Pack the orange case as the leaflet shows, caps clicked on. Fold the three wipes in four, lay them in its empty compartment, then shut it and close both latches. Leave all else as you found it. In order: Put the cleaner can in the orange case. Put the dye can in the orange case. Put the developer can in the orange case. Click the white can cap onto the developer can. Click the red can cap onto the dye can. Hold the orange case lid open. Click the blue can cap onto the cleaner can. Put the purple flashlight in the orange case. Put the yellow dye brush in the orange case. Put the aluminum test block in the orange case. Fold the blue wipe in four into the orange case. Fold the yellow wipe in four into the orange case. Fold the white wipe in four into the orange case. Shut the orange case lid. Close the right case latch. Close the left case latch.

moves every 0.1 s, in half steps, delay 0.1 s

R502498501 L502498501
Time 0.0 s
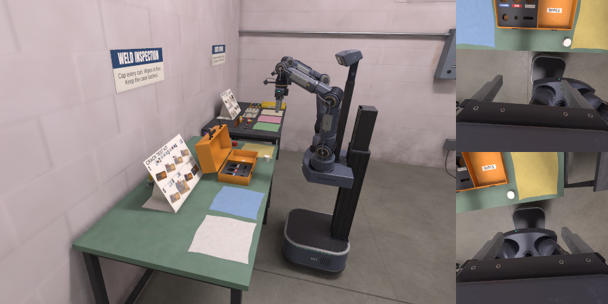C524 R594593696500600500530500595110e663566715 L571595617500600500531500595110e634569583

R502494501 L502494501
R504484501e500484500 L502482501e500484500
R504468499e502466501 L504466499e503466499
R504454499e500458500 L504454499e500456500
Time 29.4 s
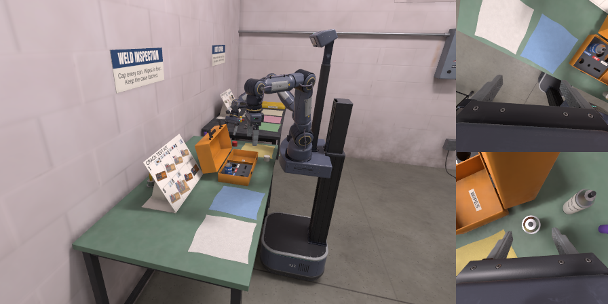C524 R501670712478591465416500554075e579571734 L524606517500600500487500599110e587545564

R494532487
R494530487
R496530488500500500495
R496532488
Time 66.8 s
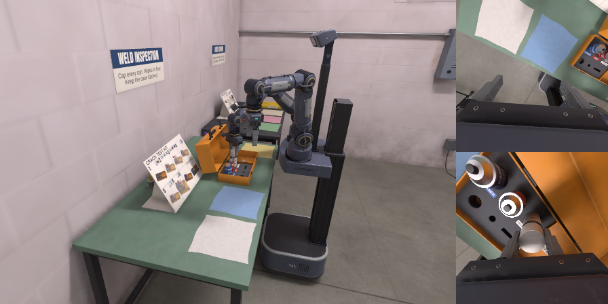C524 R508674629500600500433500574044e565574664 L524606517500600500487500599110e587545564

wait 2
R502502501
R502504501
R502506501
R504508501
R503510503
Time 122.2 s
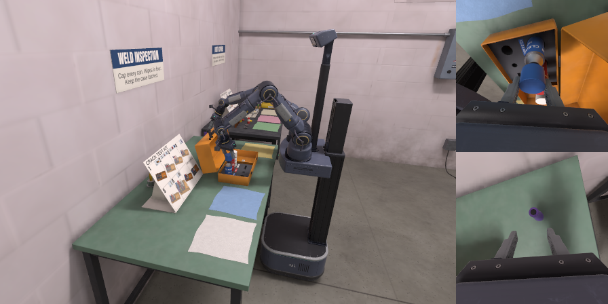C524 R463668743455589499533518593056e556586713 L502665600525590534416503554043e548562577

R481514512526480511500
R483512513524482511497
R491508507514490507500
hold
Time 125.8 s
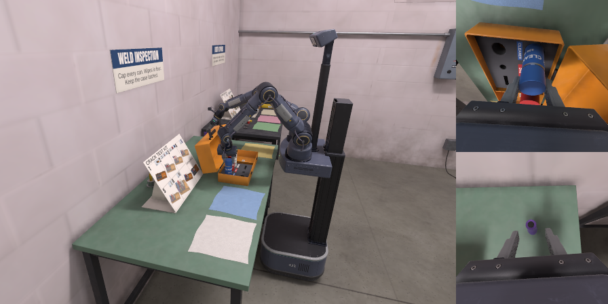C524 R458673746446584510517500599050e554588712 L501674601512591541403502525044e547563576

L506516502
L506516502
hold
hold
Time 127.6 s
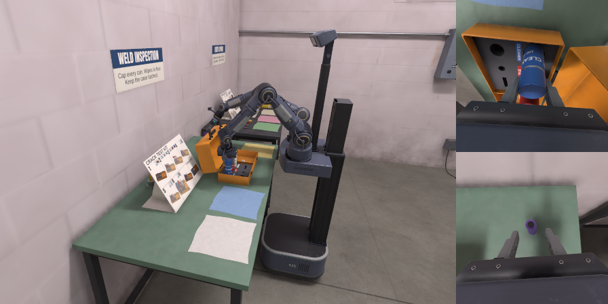C524 R458673746446584510517500599050e554589712 L501676601512591540403502525044e546564576

hold
hold
L506516500501502498508
L506510500
L505504498
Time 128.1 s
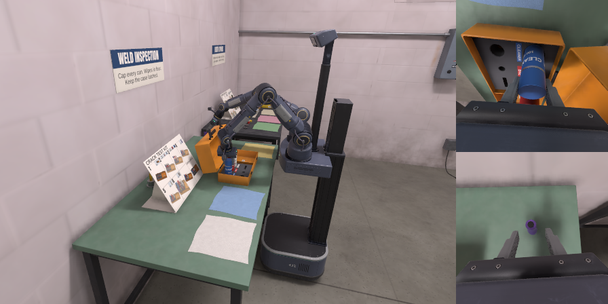C524 R458673746446584510517500599050e554589712 L501676601512590541403502525044e545564576

L503500497
L503492497
L504486499498500499500
L504488499
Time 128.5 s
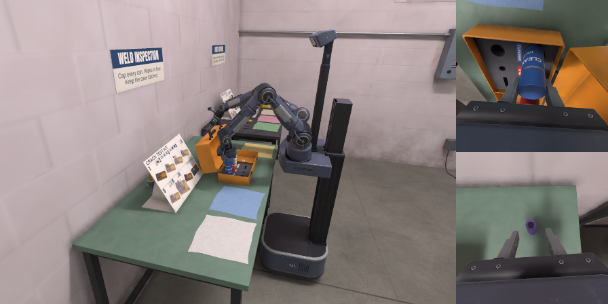C524 R458673746446584510517500599050e554588712 L501676601513590541403502526044e546564576

hold
hold
hold
L503502499
L503504499
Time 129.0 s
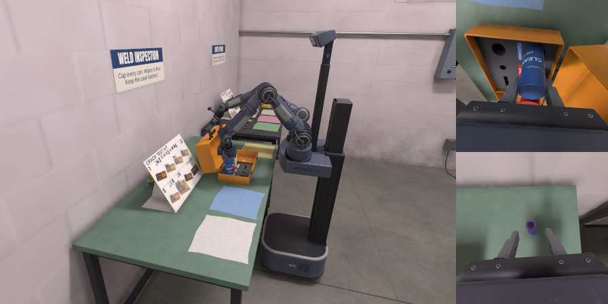C524 R458672746446584510517500599050e554588712 L501675601512591541403502525044e547563576

L503506499
L504506499
hold
hold
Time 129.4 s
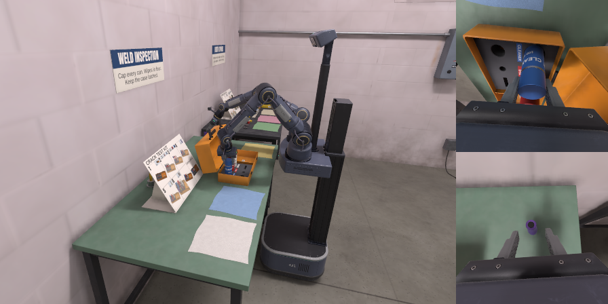C524 R458673746446584510517500599050e554588712 L501676601512591541403502525044e546564576

hold
L502500501499500497518
hold
hold
hold
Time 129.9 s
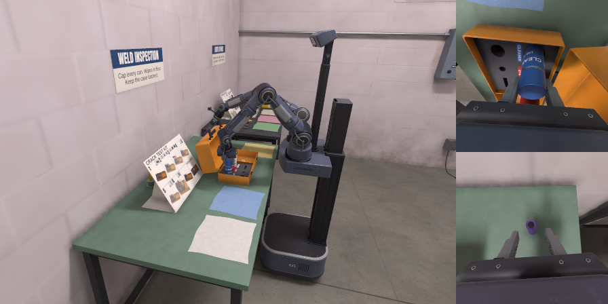C524 R458673746446584510517500599050e554588712 L501676601513591540403502525049e546564576

hold
hold
hold
L503498499
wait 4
L502480494
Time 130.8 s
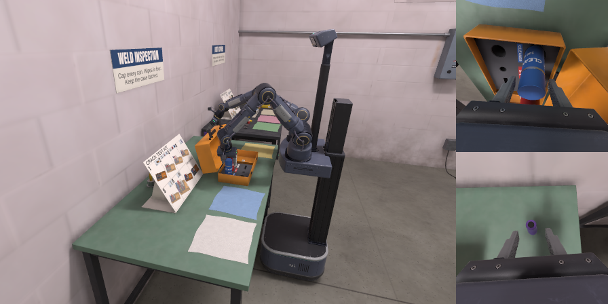C524 R458673746446584510517500599050e554588712 L501676600513591540403503525062e545564576

L500460487
L502452484
L502454482
L506456477
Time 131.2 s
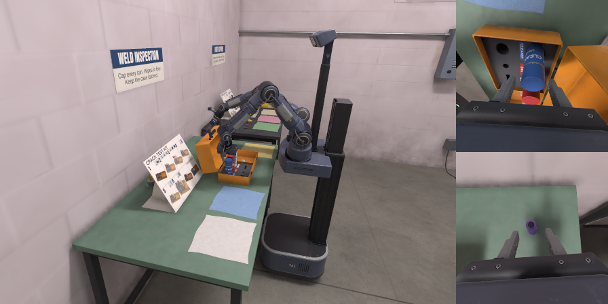C524 R458673746446584510517500599050e554588712 L501670598513591540403503525062e549561575

L513458469499502502500
L522462457494512504500
L528466444489522507503
L535470438489524507500
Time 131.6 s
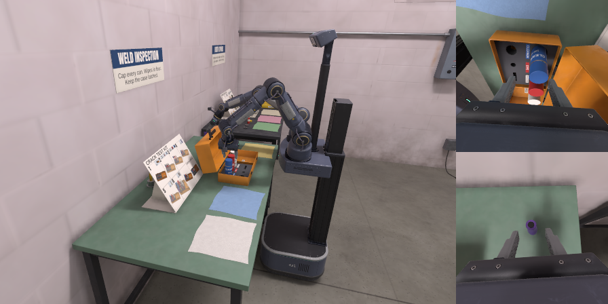C524 R458673746446584510517500599050e554588712 L503661591513592538404502529062e556556573

L539474433489526507500
L541474427487528508500
L545476427487526508504
L547478428487526508500
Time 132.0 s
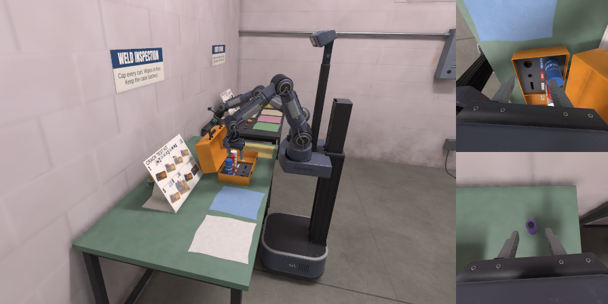C524 R458673746446584510517500599050e554588712 L511655577514595527412500547065e565552570

L549482433487526508500
L552488438491524507500
L554492443494524506500
L559496447495524507500
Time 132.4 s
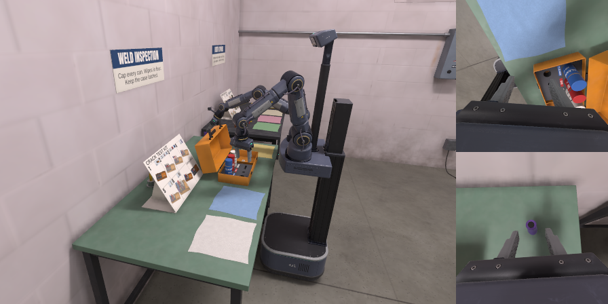C524 R458673746446584510517500599050e554588712 L520651563512598517421500561066e577547567

L563498448495522507500
L563500448495522507500
L562502450494524506500
L564502453494522504500
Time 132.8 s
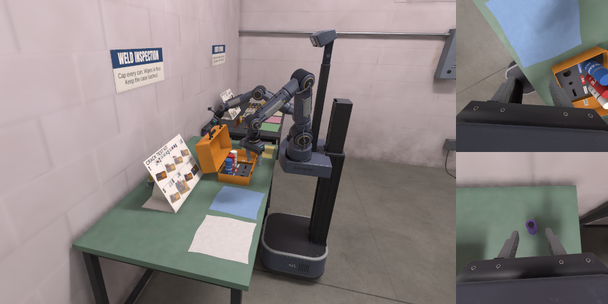C524 R458673746446584510517500599050e554588712 L535651550509599511435498576066e588545564

L564502451495522507500
L562502450495522507500
L564502451495522507500
L564502451496522505500
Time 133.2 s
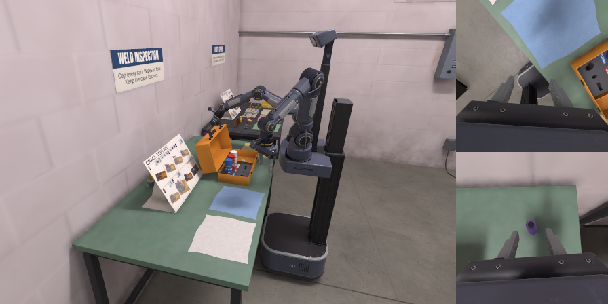C524 R458673746446584510517500599050e554589712 L548652539506600506449498586066e599544564

L564502453494522504500
L562502452494524506500
L559502453495522507500
L537500473497512503500
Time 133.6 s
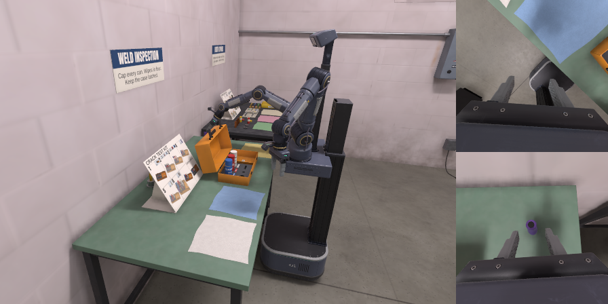C524 R458673746446584510517500599050e554589712 L562653529502600501465499594066e607543566

L513500492
hold
L502500501500500500500
L502498501
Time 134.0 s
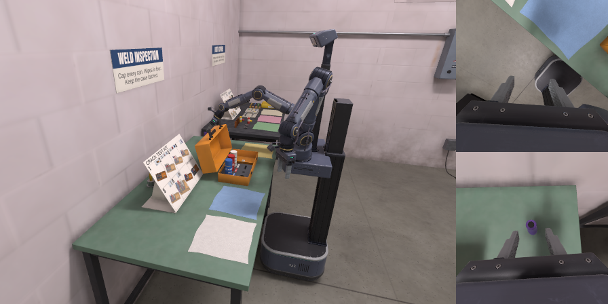C524 R458673746446584510517500599050e554589712 L566653525500600500470500595066e608543567

hold
R500500500500500500497
R493514502
R484528503
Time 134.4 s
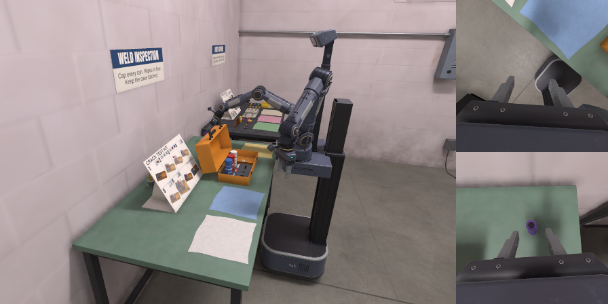C524 R457673746446584510517500599050e554589712 L566653525500600500470500595066e609543567

R480534503
R480532503499500502497
R480532503
R480532503500500500500
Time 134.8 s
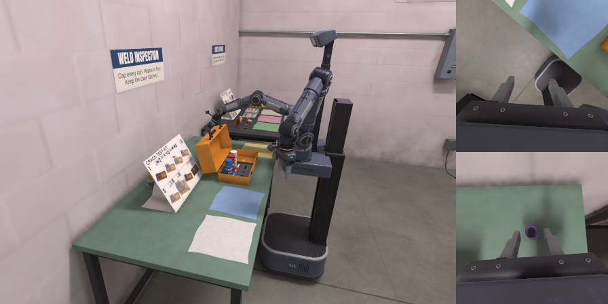C524 R453681747446584509517500599044e551598713 L566653525500600500470500595066e609543567

R480534503
R482530504
R490518503
R499504502500500500497
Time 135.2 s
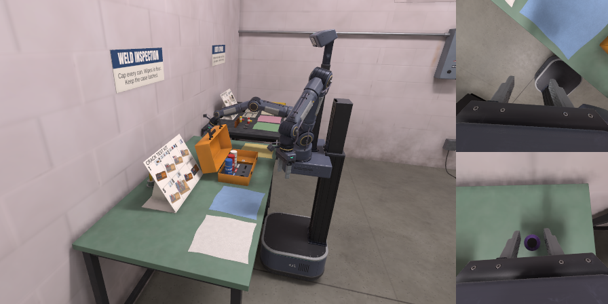C524 R448688747446584509517500599044e548610714 L566653525500600500470500595066e609543567

hold
hold
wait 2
R502498501
hold
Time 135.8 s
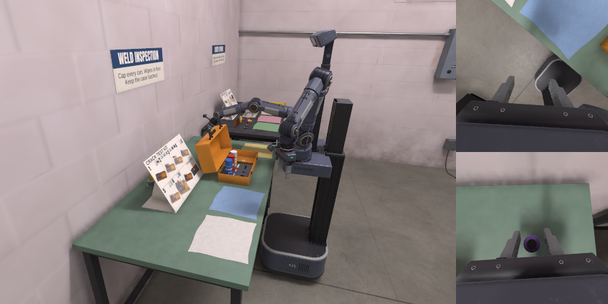C524 R448688747447584509517500599044e548611714 L566653525500600500470500595066e609543567

hold
hold
hold
R502498501499500502496
hold
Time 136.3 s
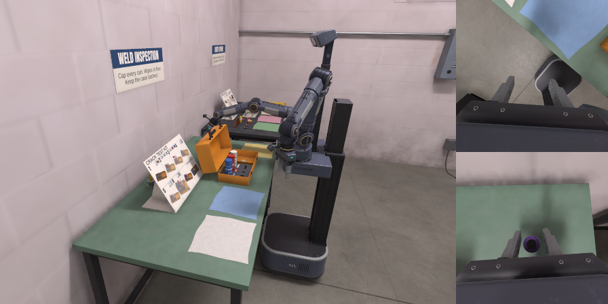C524 R448688747446584509517500599037e548611714 L566653525500600500470500595066e609543567

R502498501500500500496
R503498499
R504498499500500500496
hold
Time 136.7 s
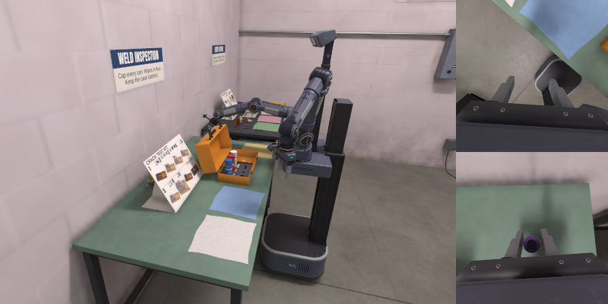C524 R448688747446584509517500599033e548611715 L566653525500600500470500595066e609543567

R502498501500500500496
hold
R502500501500500500496
hold
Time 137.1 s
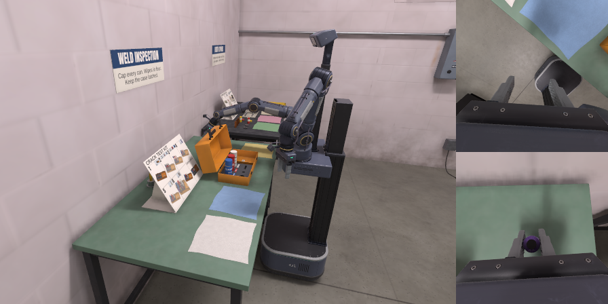C524 R448688747446584509517500599024e548611715 L566653525500600500470500595066e609543567

R503498499500500500496
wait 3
R506482502
R508466501
R511458498
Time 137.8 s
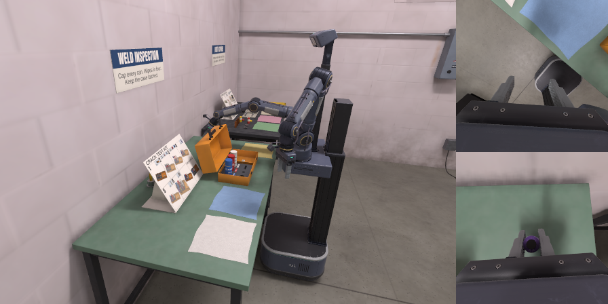C524 R448687747447584509517500599023e548610714 L566653525500600500470500595066e609543567

R516460497
R521460495
R531460492
R543462488
